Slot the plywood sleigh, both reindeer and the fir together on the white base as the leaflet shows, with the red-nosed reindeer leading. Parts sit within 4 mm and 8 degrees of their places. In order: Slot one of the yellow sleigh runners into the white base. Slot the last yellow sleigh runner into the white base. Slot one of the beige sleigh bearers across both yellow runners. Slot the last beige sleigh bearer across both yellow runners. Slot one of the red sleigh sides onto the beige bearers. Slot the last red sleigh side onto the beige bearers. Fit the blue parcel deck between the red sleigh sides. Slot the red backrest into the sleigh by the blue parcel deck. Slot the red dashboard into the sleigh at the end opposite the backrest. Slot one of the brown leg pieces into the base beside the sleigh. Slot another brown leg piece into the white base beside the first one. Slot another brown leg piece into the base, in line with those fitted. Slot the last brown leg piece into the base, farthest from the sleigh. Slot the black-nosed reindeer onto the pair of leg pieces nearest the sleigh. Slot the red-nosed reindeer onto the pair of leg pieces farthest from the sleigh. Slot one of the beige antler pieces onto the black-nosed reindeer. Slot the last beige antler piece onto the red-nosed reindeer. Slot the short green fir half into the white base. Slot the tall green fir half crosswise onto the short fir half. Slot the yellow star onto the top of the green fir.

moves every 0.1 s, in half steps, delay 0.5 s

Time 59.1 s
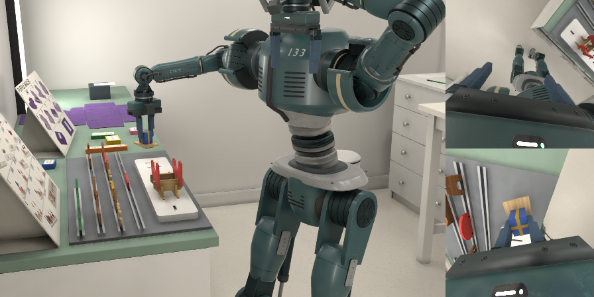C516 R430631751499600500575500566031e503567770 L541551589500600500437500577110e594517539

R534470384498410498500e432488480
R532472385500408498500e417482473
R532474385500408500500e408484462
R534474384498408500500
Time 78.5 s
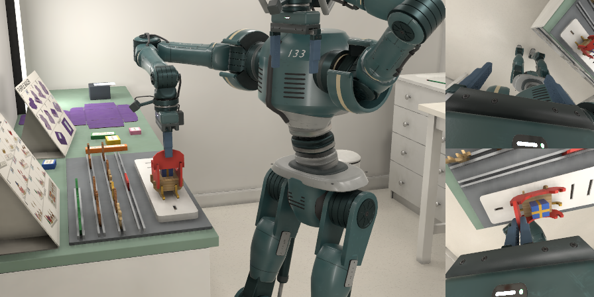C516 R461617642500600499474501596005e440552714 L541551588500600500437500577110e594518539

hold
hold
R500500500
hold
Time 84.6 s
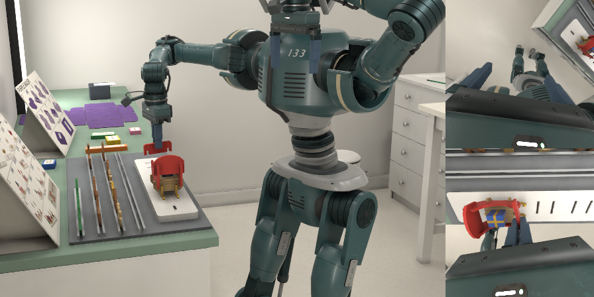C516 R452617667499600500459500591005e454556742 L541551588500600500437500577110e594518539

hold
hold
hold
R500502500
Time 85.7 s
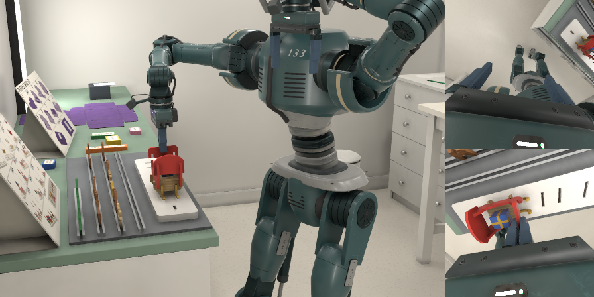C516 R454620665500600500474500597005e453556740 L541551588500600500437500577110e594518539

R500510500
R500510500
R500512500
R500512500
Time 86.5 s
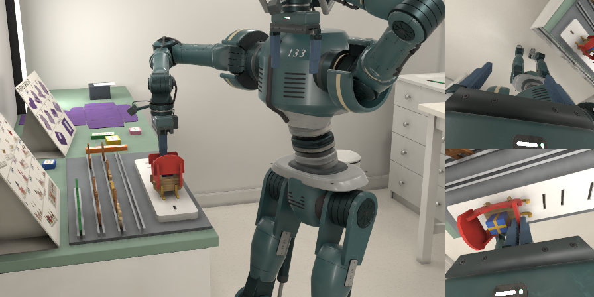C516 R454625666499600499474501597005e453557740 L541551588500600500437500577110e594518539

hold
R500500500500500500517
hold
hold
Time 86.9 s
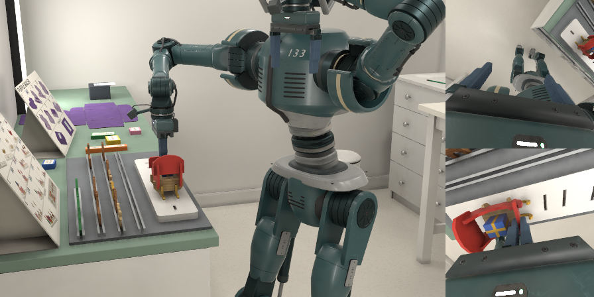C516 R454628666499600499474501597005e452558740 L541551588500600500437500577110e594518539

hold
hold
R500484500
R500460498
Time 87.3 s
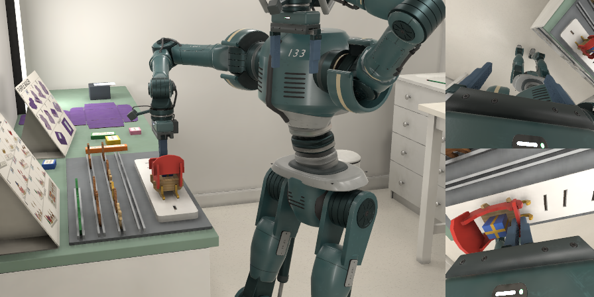C516 R454629666499600499474501597010e452558740 L541551588500600500437500577110e594518539

R491446489500486500500
R478444474500466500500
R462466455500444500500
R448494440500424500500e464482439
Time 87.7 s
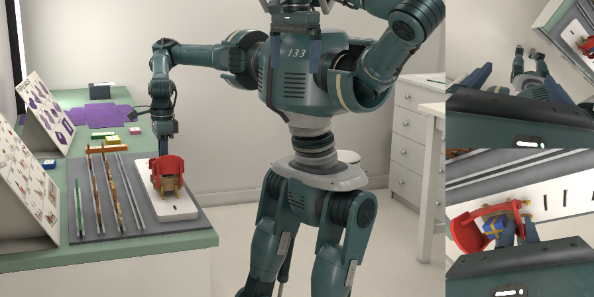C516 R454629666499600499474501597022e452558740 L541551588500600500437500577110e594518539

R442516435502414500500e459490429
R442520435500412500500e467496429
R444530435500412500500
R440532433500412500500
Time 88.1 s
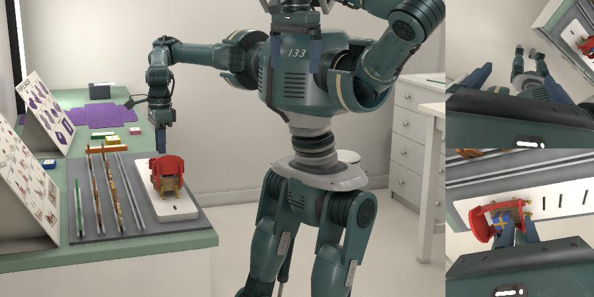C516 R452619663499600499463501593022e452556739 L541551589500600500437500577110e594518539

R442536433500412500500
R444544437498416500500
R455546450498432500500
R473544468498456502500
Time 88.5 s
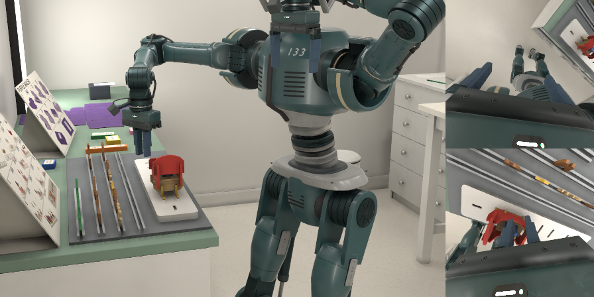C516 R441620650500600500417500555022e444553725 L541550588500600500437500577110e594518539

R487532485498478502500
hold
hold
hold
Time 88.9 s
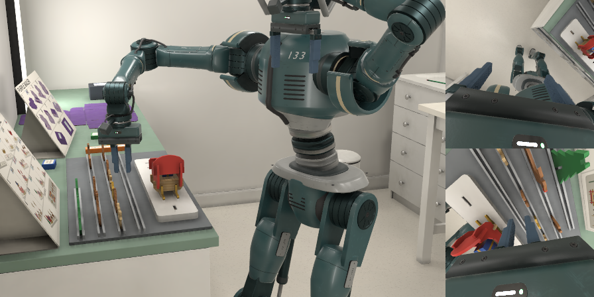C516 R428627636500600500400501494022e439556708 L541550588500600500437500577110e594518539

hold
R502518500e499498494 Le502490496
R504536502
R502542502
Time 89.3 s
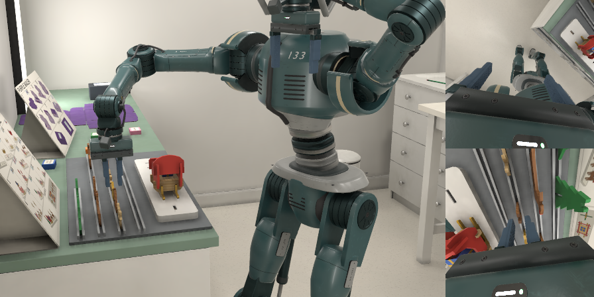C516 R424634631500600500404500473022e438559703 L541551588500600500437500577110e594518539

R500536500
R500518498
hold
hold
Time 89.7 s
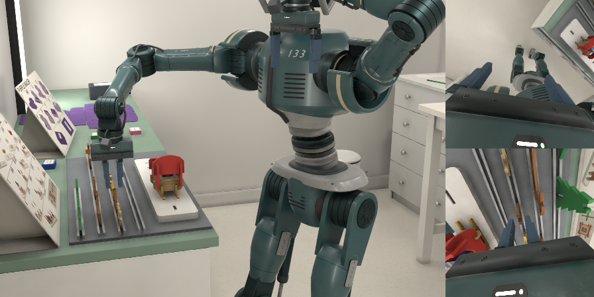C516 R425636631500600500404500473022e438559702 L541550588500600500437500577110e594518539

R500500500500500500478
hold
R500500500
hold
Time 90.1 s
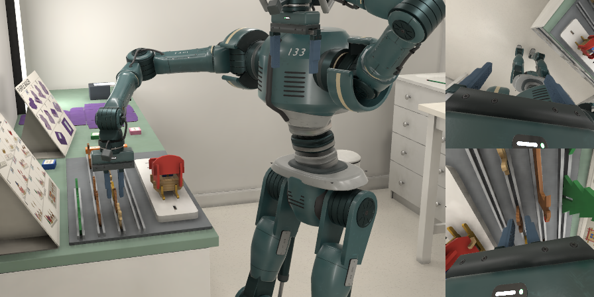C516 R425642631500600500404500473022e438561701 L541551588500600500437500577110e594517539

hold
hold
hold
hold
R500478500
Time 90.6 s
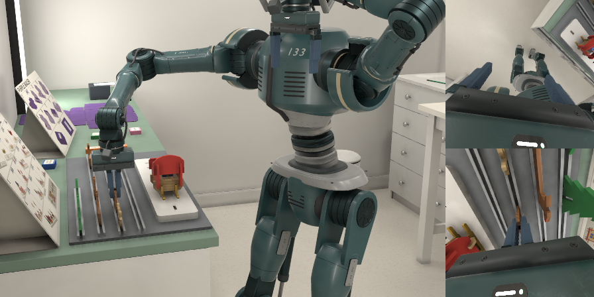C516 R425642631500600500404500473006e438561701 L541551588500600500437500577110e594517539

R500456502
R502440504500502500500
R505434510502508500500
R513424527502524498500
R523418548500544500500
R533428571500560500500
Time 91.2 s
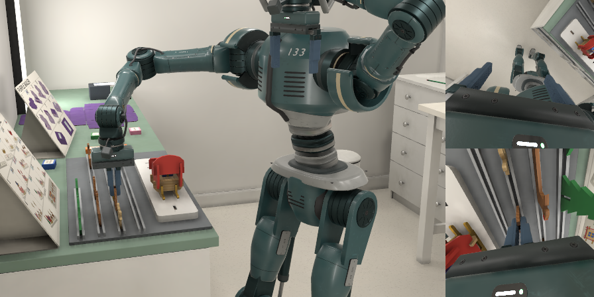C516 R425639631500600500404500473006e438561701 L541551588500600500437500577110e594517539

R540442585502572500500
R545462594502580498500e537492593
R547478598502586498500e547498600
R547496600502588498500
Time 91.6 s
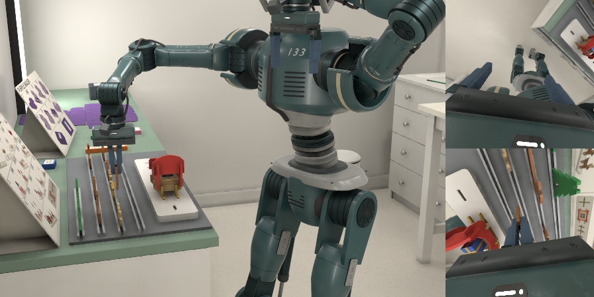C516 R427624636500600500401500486006e438555707 L541551588500600500437500577110e594517539

R547510600502586498500
R545532596502582500500
R542552586502576500500
R534570567500558500500
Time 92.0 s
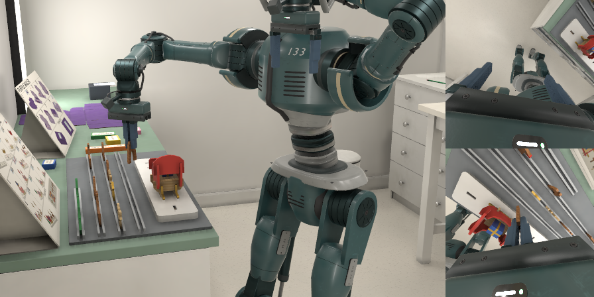C516 R435613654499600500408500540006e444552726 L541550588500600500437500577110e594517539

R525582548500542500500
R512574525500524500500
R503552510
R500528502500502500500
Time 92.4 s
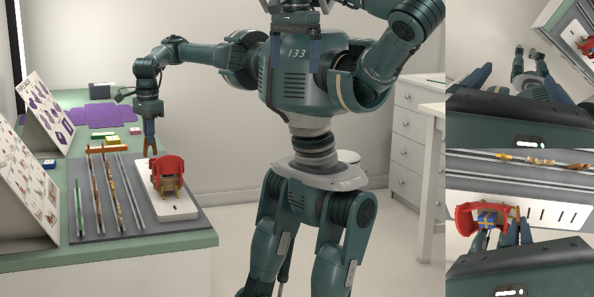C516 R445617675499600500449500586006e458556747 L541550589500600500437500577110e594518539

hold
hold
hold
hold
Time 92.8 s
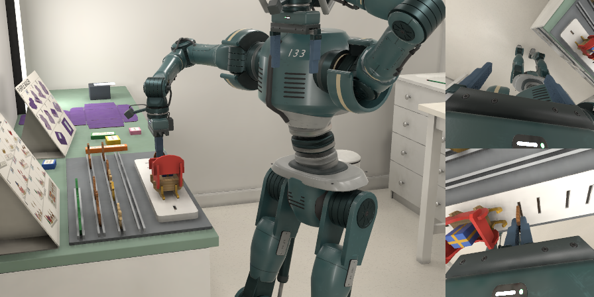C516 R449632684500600500474500596006e467559755 L541551589500600500437500577110e594518539

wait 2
R500502500
R500508500
R500512500
R500512500
R500510500
R500510500
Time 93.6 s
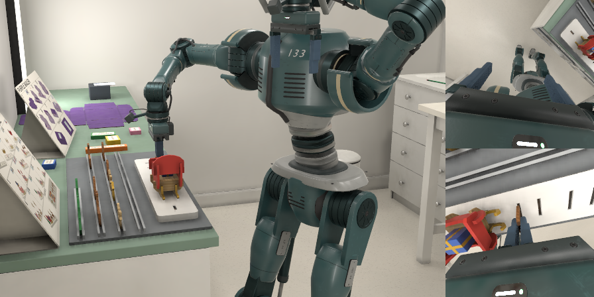C516 R449635684499600500474500597006e466559754 L541551588500600500437500577110e594518539

R500512500
R498512500
R500512500
hold
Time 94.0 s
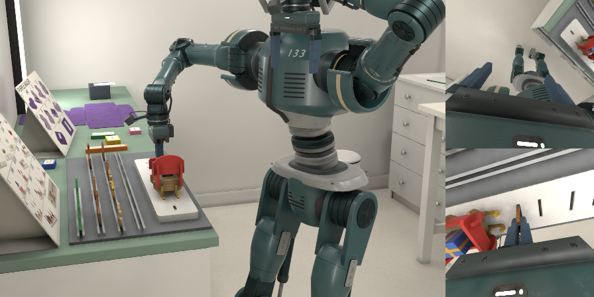C516 R449637684500600500474500596006e466559754 L541551588500600500437500577110e594518539

hold
R500500500500500500516
hold
hold
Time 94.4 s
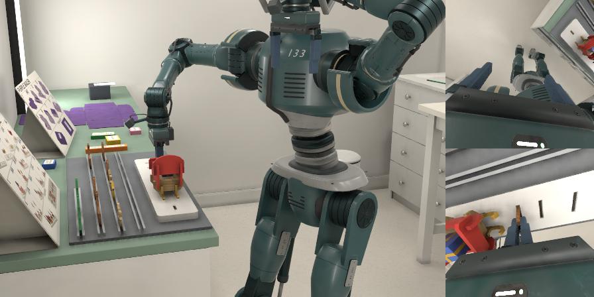C516 R449639684499600500474500596006e465559753 L541551588500600500437500577110e594518539

hold
hold
R500484500
R500460500
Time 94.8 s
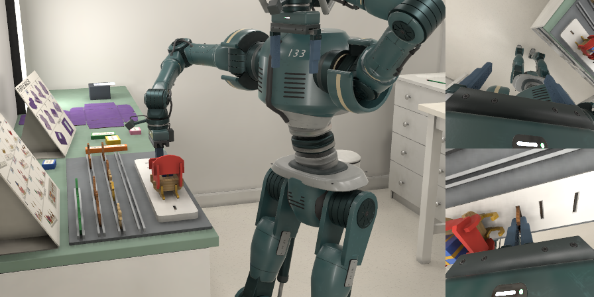C516 R449640684499600500474500596010e465559753 L541551588500600500437500577110e594518539

R487442491500486500500
R468434481500468500500
R445450467500444500500
R424476455500424500500
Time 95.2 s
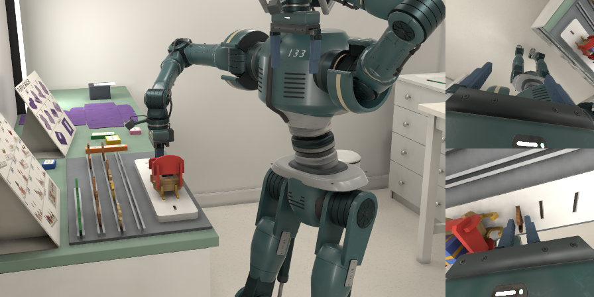C516 R449640684499600500474500596022e465559753 L541551588500600500437500577110e594518539

R413494450500414500500e440484439
R413502448500412500500e444482435
R413508448500412500500e447486431 Le500496500
R413514450500412500500e453494428
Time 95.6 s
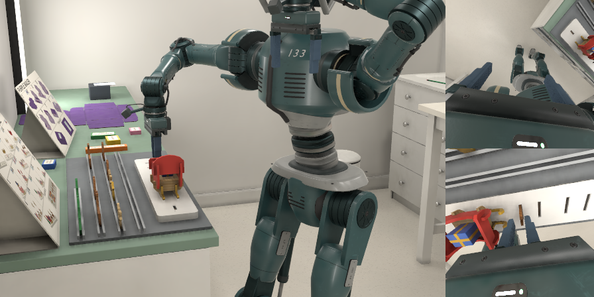C516 R446628682499600500463500593022e465559753 L541551589500600500437500577110e594518539

R411518450498412500500e457496426
R415524452498414502500
R432530460498432502500
R458534476500458502500
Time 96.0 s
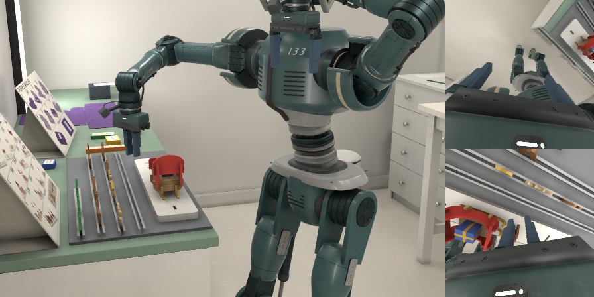C516 R429625671500600500417500556022e453556741 L541550588500600500437500577110e594517538

R479526488500478502500
hold
hold
hold
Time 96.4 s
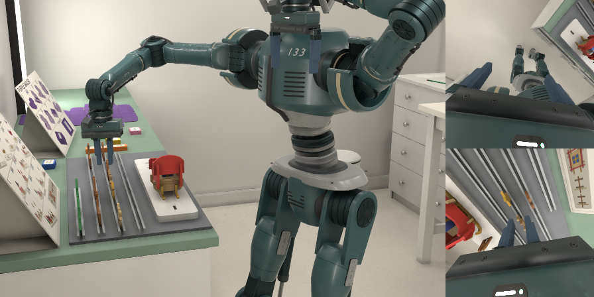C516 R410629661500600500400500494022e444555725 L541551588500600500437500577110e594517539

hold
R500518500
R500536500
R502540502
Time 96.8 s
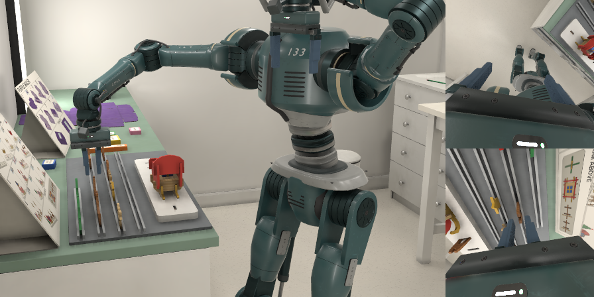C516 R404634657500600500404500474022e441557719 L541551588500600500437500577110e594517539

R502534500
R500520500
hold
hold
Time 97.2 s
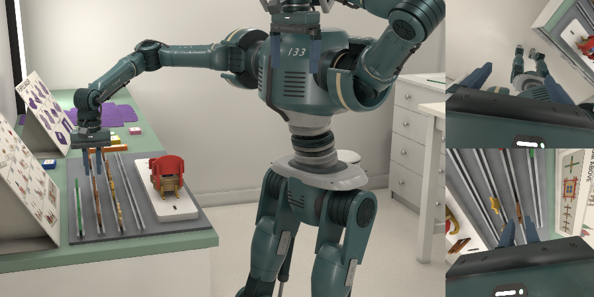C516 R404635657500600500403500474022e441557719 L541551588500600500437500577110e594517539

R500498500500500500478
hold
R500500500
hold
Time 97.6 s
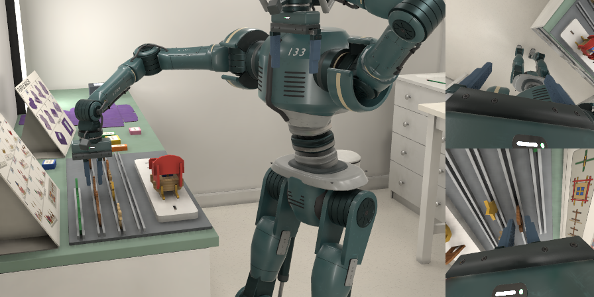C516 R405642657500600500403500474022e441560717 L541551588500600500437500577110e594517539

hold
hold
R500480500
R502456502
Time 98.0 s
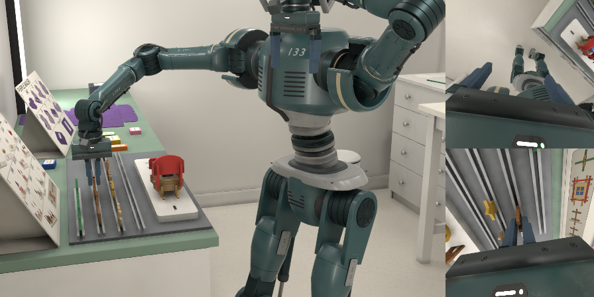C516 R404642657500600500403500474008e441560717 L541551588500600500437500577110e594517539

R507436505500506500500
R515428515500518500500
R542434540500546498500
R570446566500574498500
R586470580502590500500
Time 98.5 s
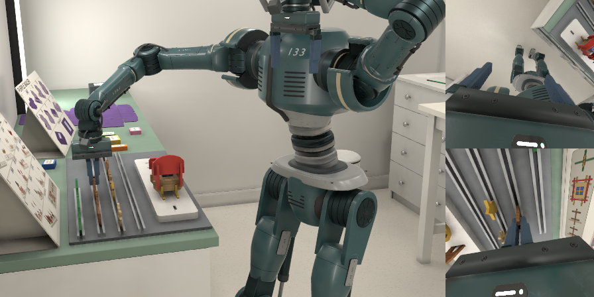C516 R404641657500600500404500474006e441559717 L541551588500600500437500577110e594517539

R590492584502598498500
R588510584502598498500
R590522584502598498500
R588532582502596498500e590516578
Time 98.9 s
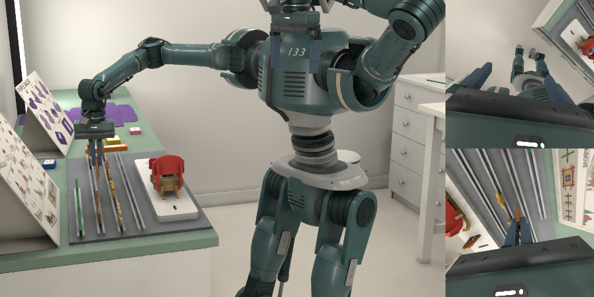C516 R409627661500600500400500490006e444555726 L541551588500600500437500577110e594517539

R581538575500588498500e590518566
R561544555500566498500e566514542
R537542533500540500500
R515526515502518500500
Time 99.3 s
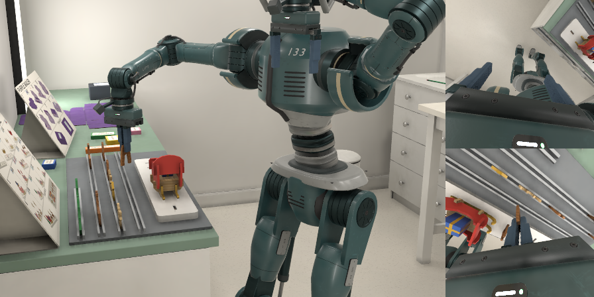C516 R427623679500600500417500556006e458557747 L541551588500600500437500577110e594517539

R504508504
hold
hold
hold
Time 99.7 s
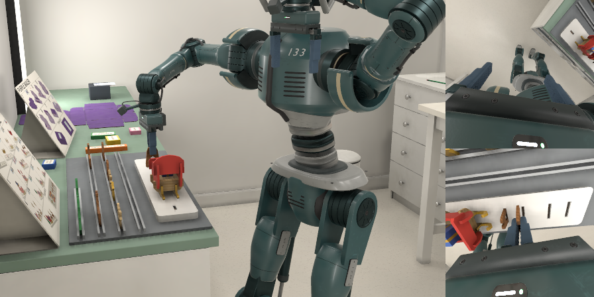C516 R444631694500600500466500594006e476560761 L541550589500600500437500577110e594517539

hold
hold
R500502500
R500508502
R500512502
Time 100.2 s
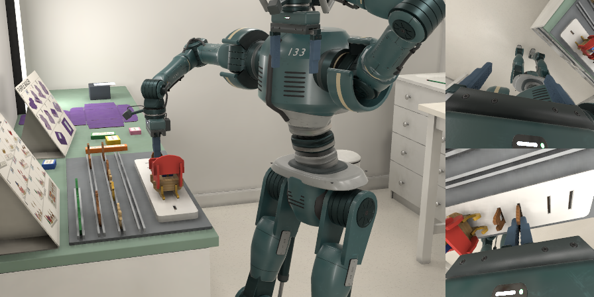C516 R446635696500600500473500596006e477560762 L541551588500600500437500577110e594517539

R500512502500500502500
R500510500
R500510500
R500512500
R500512500
R500510500
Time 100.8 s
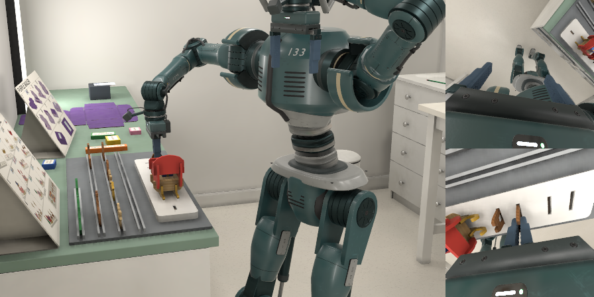C516 R446636696500600500473500596006e477560761 L541551588500600500437500577110e594517539

hold
hold
hold
R500500500500500500516
